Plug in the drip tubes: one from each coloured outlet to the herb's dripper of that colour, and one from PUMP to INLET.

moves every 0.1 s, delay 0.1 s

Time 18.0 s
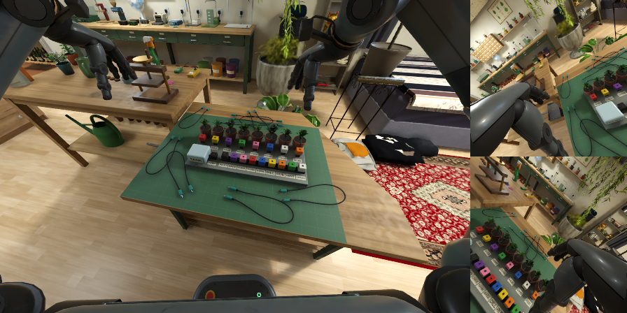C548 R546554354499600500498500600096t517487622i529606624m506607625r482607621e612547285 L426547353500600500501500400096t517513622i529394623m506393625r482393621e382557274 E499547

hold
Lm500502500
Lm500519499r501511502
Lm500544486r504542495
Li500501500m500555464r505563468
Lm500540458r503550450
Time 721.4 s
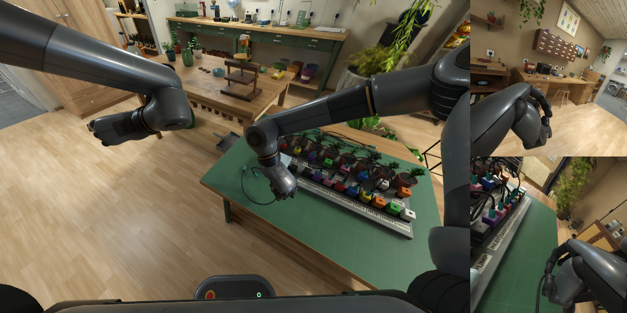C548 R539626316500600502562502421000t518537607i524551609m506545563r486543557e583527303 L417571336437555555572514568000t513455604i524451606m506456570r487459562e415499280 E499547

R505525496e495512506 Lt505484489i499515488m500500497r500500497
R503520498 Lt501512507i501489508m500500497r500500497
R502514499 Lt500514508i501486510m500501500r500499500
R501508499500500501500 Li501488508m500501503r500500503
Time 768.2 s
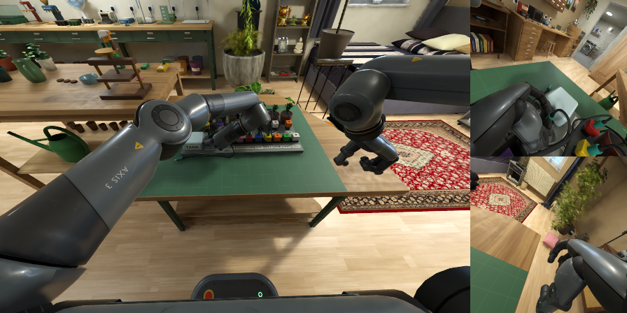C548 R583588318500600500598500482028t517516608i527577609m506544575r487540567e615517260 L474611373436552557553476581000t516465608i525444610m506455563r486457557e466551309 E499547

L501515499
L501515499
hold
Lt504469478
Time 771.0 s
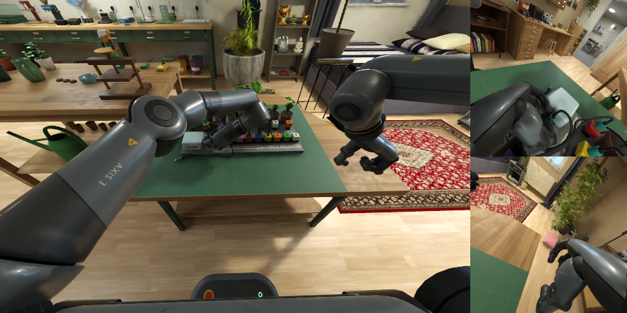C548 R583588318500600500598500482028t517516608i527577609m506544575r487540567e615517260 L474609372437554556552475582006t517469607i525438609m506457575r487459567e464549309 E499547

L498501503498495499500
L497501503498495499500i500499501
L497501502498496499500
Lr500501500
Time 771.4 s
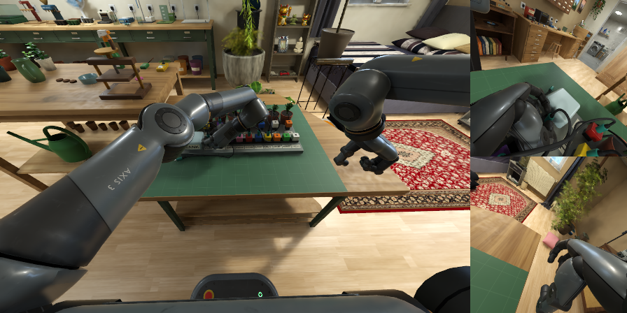C548 R583588318500600500598500482028t517516608i527577609m506544575r487540567e615517260 L474610373434556550546477586006t517469607i525438609m506457575r487459567e467553308 E499547

hold
hold
hold
hold
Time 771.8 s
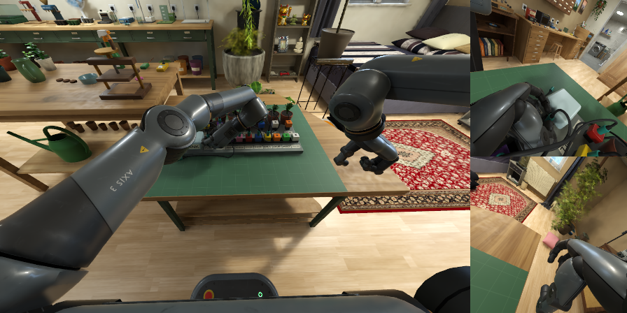C548 R583588318500600500598500482028t517516608i527577609m506544575r487540567e615517260 L473610373434557550545477586006t517469607i525438609m506457575r487460567e467553308 E499547

Li500499500
hold
hold
hold
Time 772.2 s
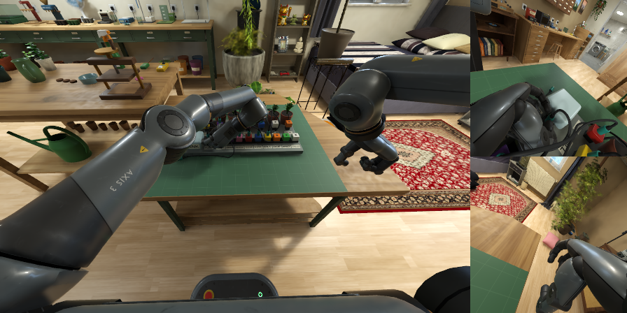C548 R583588318500600500598500482028t517516608i527577609m506544575r487540567e615517260 L473610373434556550545477586006t517469607i525438609m506457575r487460567e467553308 E499547

hold
hold
L499500500497501502500
L499500500495502504500
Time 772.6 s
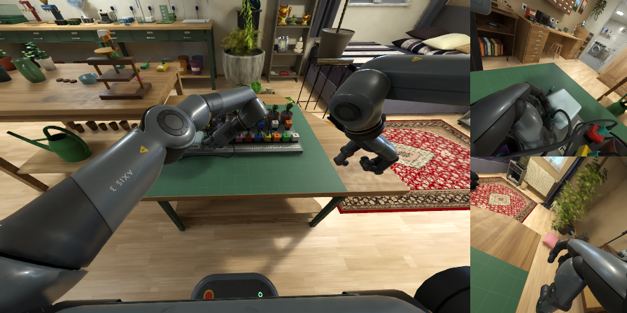C548 R583588318500600500598500482028t517516608i527577609m506544575r487540567e615517260 L473610373434557549546479586006t517469607i525438609m506457575r487460567e468554308 E499547

L499500500494503505500
L499500500493503504500
L499500500493503504500
L499500501494503504500
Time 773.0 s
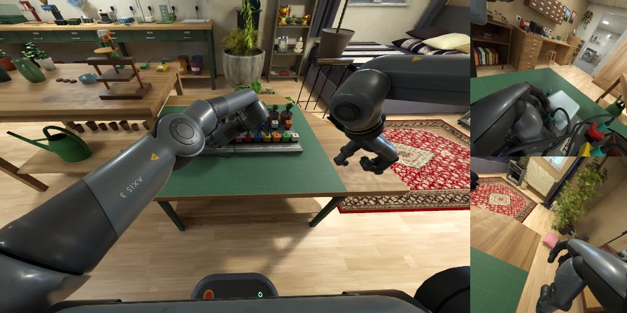C548 R583588318500600500598500482028t517516608i527577609m506544575r487540567e615517260 L473609373432557547551490586006t517469607i525438609m506457575r487460567e473557306 E499547

L500500501
L500500501499501501500
hold
Li500501500
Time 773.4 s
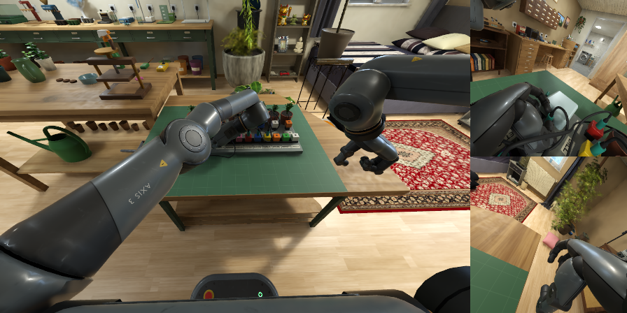C548 R583588318500600500598500482028t517516608i527577609m506544575r487540567e615517260 L473609373432557546552494585006t517469607i525437609m506457575r487460567e474558305 E499547

hold
hold
hold
L500500499
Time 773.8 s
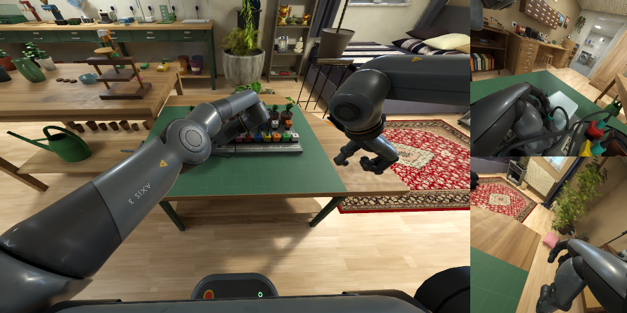C548 R583588318500600500598500482028t517516608i527577609m506544575r487540567e615517260 L473609373432557546553494585006t517469607i525438609m506457575r487460567e474558305 E499547

L499500499
hold
hold
Li500499500
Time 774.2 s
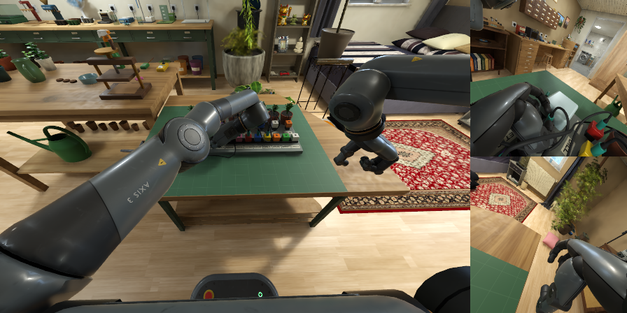C548 R583588318500600500598500482028t517516608i527577609m506544575r487540567e615517260 L473609373432557546553494585006t517469607i525438609m506457575r487460567e474558305 E499547

hold
Li500500499
L499500500t500498499i500503499r500500499
L498500501t501494498i500506498m500500497r500500497
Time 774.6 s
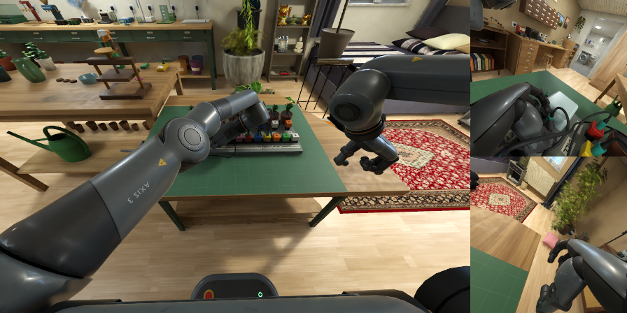C548 R583588318500600500598500482028t517516608i527577609m506544575r487540567e615517260 L473609373432557546553494585005t517469607i525439608m506457575r487460567e474558305 E499547

L499499502t501490496i499509496
Lt500500501i500498501m500500501r500500501
Lt500502501
Lt500502501i500495502
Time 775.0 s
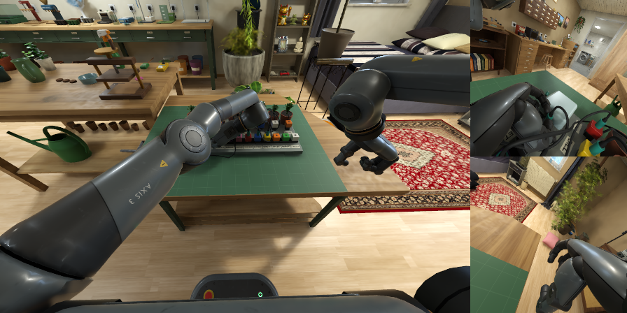C548 R583588318500600500598500482028t517516608i527577609m506544575r487540567e615517260 L473609373432557546553494585002t517467607i525440608m506457574r487460566e474558305 E499547

L499500500t500502501i500498501
hold
Lt500498500i500501500
Lt500494500i500505500
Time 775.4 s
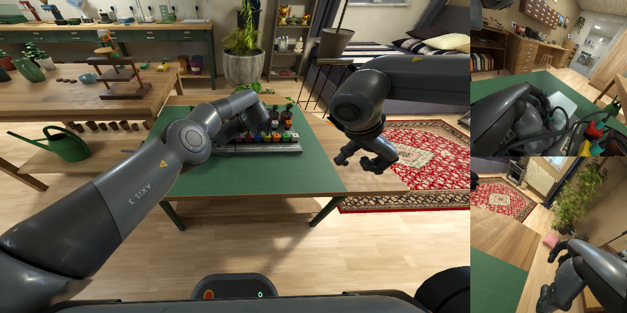C548 R583588318500600500598500482028t517516608i527577609m506544575r487540567e615517260 L473609374432557546553494585005t517469608i525439609m506457575r487460566e474558305 E499547

hold
Lt500500499i499505500
Lt501498498i500502499
Lt501493496i500506496m500500498r500499498
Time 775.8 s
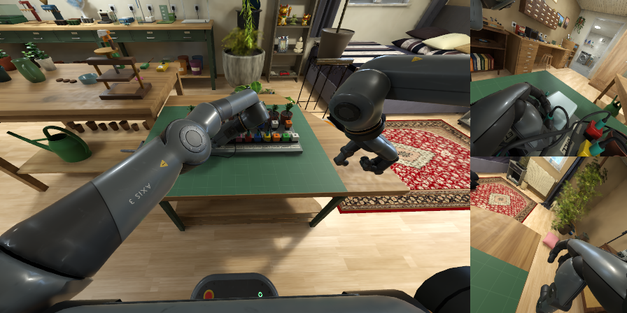C548 R583588318500600500598500482028t517516608i527577609m506544575r487540567e615517260 L473609374432557546553494585001t517467608i525443609m506457575r487460566e474558305 E499547

Lt501488495i499509494m500500497r500500497
Li499509495m500500497r500500497
Lt502488495m500500497r500500497
Lm500500497r500500497
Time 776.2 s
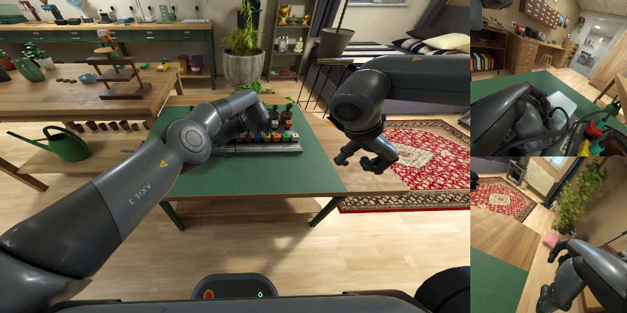C548 R583588318500600500598500482028t517516608i527577609m506544575r487540567e615517260 L473609374432557546553494585000t517467608i525444608m506457571r487460563e474558305 E499547

Li499509495m500500497r500500497
Lm500500497r500500497
L499500500501500499500
L500500500503501497500m500500497r500499497
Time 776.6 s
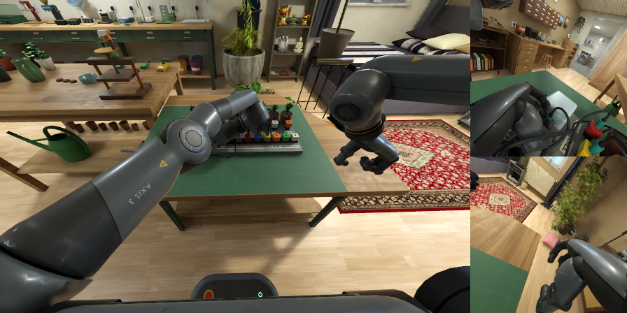C548 R583588318500600500598500482028t517516608i527577609m506544575r487540567e615517260 L473609374432557547553493585000t517466608i525444608m506456568r487459559e474557306 E499547

L500500500504501496500
L501500500504501496500
L501500500505501496500t502488494m500499498r500499499
L501500500505502496500t502489495i499509495
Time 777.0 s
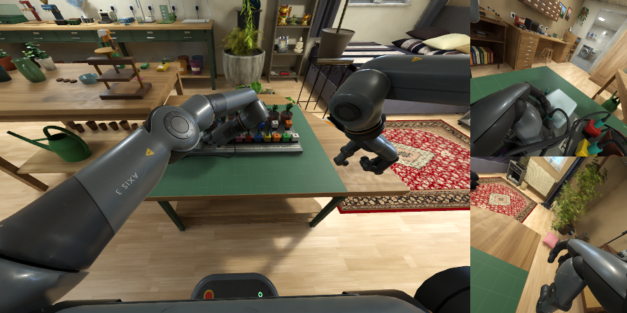C548 R583588318500600500598500482028t517516608i527577609m506544575r487540567e615517260 L473609374437557552554484583000t516466608i525444609m506456565r487458557e468551308 E499547

L501500500503501497500t502491496i499508496r500499499
Lt503490495i499509495m500499499
Lt503489494i499510494
hold
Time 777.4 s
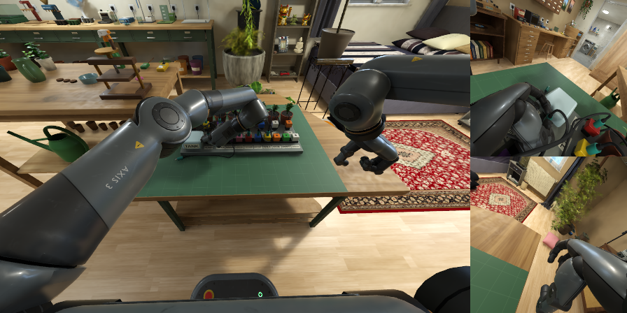C548 R583588318500600500598500482028t517516608i527577609m506544575r487540567e615517260 L473609374438557554554481582000t515465608i525444609m506455563r486457556e466549308 E499547

L501501500
Lt504489495
hold
hold
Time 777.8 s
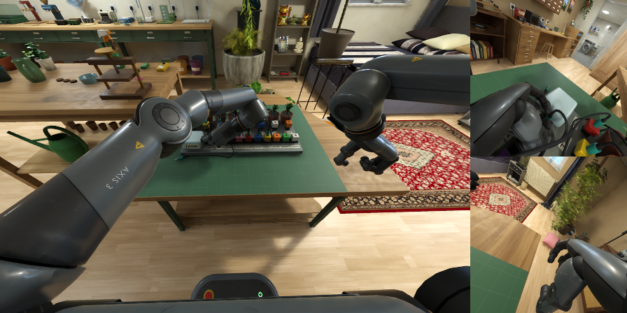C548 R583588318500600500598500482028t517516608i527577609m506544575r487540567e615517260 L473609374438557554554480582000t515465607i525443609m506455563r486457556e466550309 E499547

hold
hold
hold
hold
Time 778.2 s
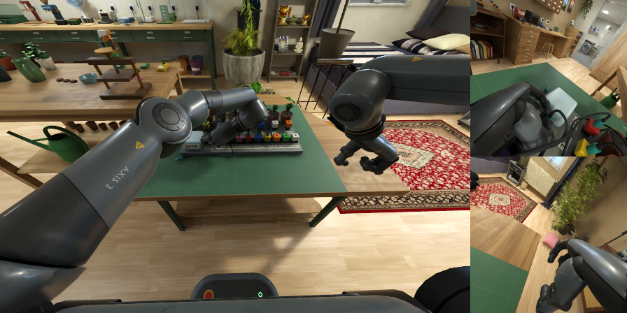C548 R583588318500600500598500482028t517516608i527577609m506544575r487540567e615517260 L473609374438557554554481582000t515465608i525443609m506455563r486457556e466549309 E499547

hold
hold
hold
hold
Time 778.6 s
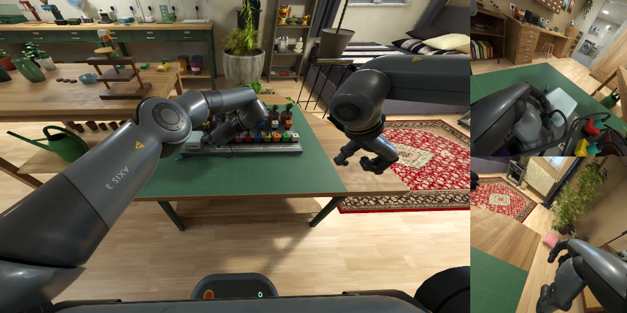C548 R583588318500600500598500482028t517516608i527577609m506544575r487540567e615517260 L473609374438557554554481582000t515465608i525443609m506455563r486457556e466549309 E499547

hold
hold
hold
hold
